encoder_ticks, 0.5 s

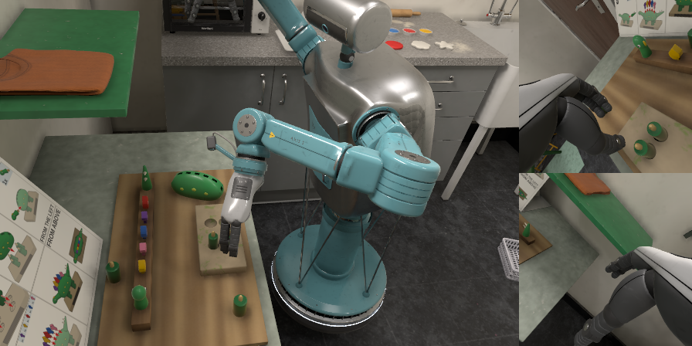R joints 154 37 -79 98 -79 106 -116, 460 -155 347, 0 0 -100, 100 0 0, 96, tips 15 -12 123, 21 106 124, 4 106 125. L joints 150 59 -123 117 77 -103 117, 512 379 102, 2 1 -100, -37 -93 -1, 42, tips 15 -18 124, 21 -75 126, 4 -75 125. Torso joints 152. Base. Camera 643 907 720, -24 -73 -63, -97 25 8
3795,2463,1154,3166,1150,3254,730,96,15,-12,123,21,106,124,4,106,125,3752,2720,646,3384,2927,877,3380,42,15,-18,124,21,-75,126,4,-75,125,152,0,0,2048

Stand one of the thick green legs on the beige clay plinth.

3798,2463,1155,3164,1150,3256,729,96,15,-12,123,21,106,124,4,106,125,3736,2900,684,3306,2798,930,3072,43,15,-18,124,21,-75,126,4,-75,125,151,0,0,2048
